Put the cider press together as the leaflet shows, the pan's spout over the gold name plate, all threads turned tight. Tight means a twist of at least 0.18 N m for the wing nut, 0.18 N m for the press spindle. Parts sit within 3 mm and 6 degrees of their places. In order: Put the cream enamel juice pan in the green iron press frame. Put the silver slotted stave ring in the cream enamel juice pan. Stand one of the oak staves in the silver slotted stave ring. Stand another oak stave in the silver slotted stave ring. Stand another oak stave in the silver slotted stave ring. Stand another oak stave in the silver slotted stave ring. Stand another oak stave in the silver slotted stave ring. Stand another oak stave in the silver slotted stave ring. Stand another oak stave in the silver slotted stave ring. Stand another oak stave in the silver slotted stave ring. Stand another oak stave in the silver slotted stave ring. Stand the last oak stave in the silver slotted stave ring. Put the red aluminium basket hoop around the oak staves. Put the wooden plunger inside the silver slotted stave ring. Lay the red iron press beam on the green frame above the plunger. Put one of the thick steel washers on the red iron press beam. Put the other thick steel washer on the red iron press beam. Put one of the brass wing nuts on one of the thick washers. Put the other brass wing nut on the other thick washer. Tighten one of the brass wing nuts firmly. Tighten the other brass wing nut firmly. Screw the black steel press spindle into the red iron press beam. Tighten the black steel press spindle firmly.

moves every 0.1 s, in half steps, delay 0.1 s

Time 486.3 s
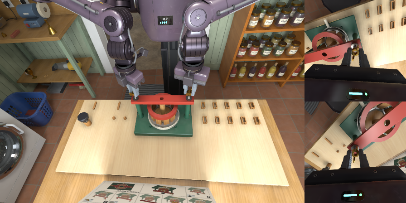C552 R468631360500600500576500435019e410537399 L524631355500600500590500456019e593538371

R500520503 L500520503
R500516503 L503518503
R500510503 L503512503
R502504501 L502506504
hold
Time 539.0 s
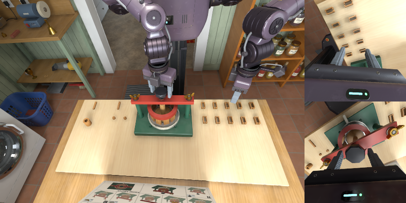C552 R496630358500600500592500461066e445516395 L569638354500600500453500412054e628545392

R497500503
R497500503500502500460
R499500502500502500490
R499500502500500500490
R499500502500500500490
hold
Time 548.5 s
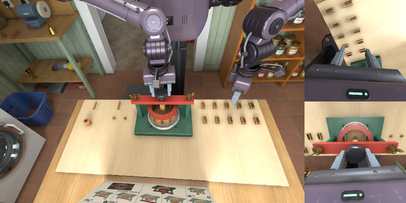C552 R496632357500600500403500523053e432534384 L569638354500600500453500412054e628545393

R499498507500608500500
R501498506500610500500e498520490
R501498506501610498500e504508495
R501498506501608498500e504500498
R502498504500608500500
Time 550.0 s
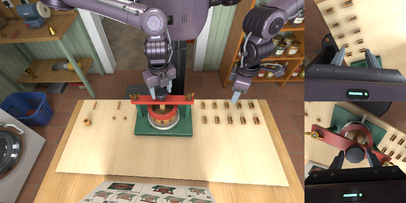C552 R496632358500600500591500541066e431538382 L569638354500600500453500412054e628545392

R497500503498492499500
R497500503498454499500
R497498503500414500500e508482506
R497498503500396500500
R499498502500392500500e512478507
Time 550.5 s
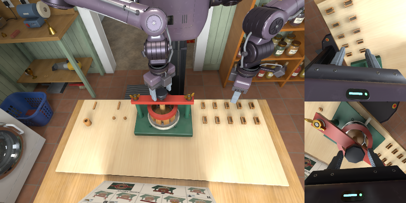C552 R496632358500600500565500576066e432535384 L569638354500600500453500412054e628545392

R497500503500392500500
R497498503500392500500e514478509
R497498503500392500500
R497498503500392500500
R499500502500392500500e515478510
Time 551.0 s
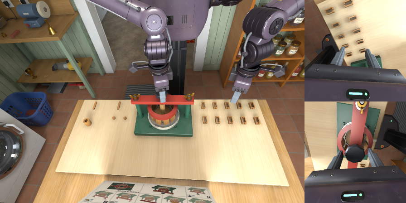C552 R496632358500600500467500594066e435529386 L569638354500600500453500412054e628545392

R499500502500394500500
R497498503500394500500e517476511
R497498503498392499500
R499498502498392499500
R497500503500394500500e522478511
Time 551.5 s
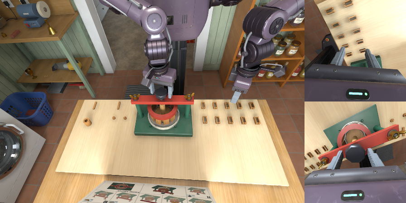C552 R496632358500600500402500519066e439523390 L569638354500600500453500412054e628545392

R497498503500394500500
R499498502500394500500
R497500503500392500500e509496502
R497498503500392500500e498506496
R497498503501394498500
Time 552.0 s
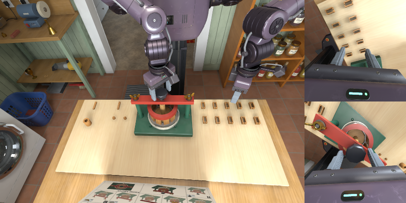C552 R496632358500600500434500425066e442519392 L569638354500600500453500412054e627545392

R499500502501400498460e504500498
R499500502500438500460
R499498502500480500460
hold
R497498503498500499460
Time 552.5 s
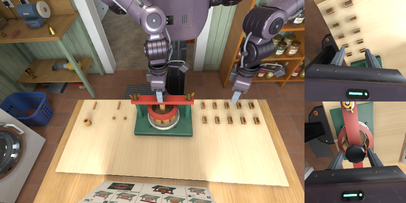C552 R496632357500600500486500401054e443519392 L569638354500600500453500412054e628545392

R499500504500500500490
R499500504500500500490
R499498504500500500490
hold
hold
hold
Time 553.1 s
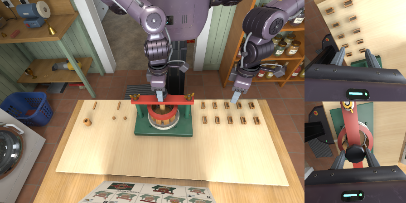C552 R496632357500600500486500401053e443519392 L569638354500600500453500412054e628545392

hold
R499500504500546500500
R499500504500590500500
R499500504500602500500
R499500504500606500500
R499500504500606500500
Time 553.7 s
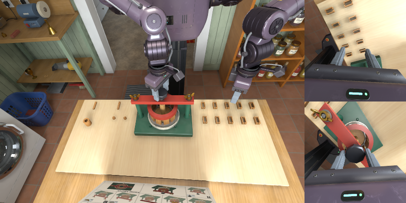C552 R496632357500600500423500436053e438524389 L569638354500600500453500412054e628545392

R499500504500606500500e487522487
R499500504500606500500
R499500504500606500500
R499500504500606500500
R499500504500606500500e493522489
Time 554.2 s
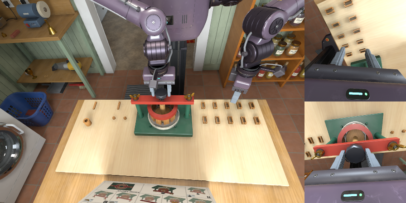C552 R496632357500600500405500531053e434531386 L569638354500600500453500412054e628545393

R499500504500606500500
R499500504500606500500
R499500504500606500500e495522488
R499500504500606500500
R499500504500606500500
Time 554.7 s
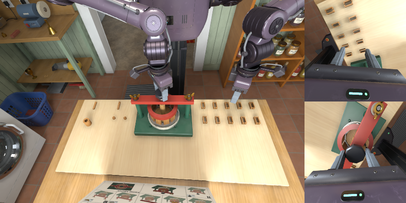C552 R496632357500600500475500597053e431536383 L569638354500600500453500412054e628545393

R499500504500606500500e498522490
R500500503501606498500e499512494
R500500503501598498500e503498500
R499500504500562500500
hold
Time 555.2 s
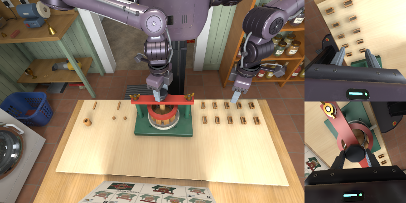C552 R496632357500600499557501582054e431538383 L569638354500600500453500412054e628545393

hold
R498498506501502498500
hold
R499498504501506498500
R499498504502530501500
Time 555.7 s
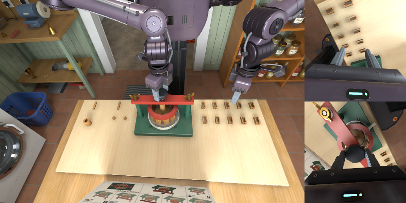C552 R496632357500600500560500580053e430538383 L569638354500600500453500412054e628545393

R498498506502550501500
R499498504500540500500
hold
hold
hold
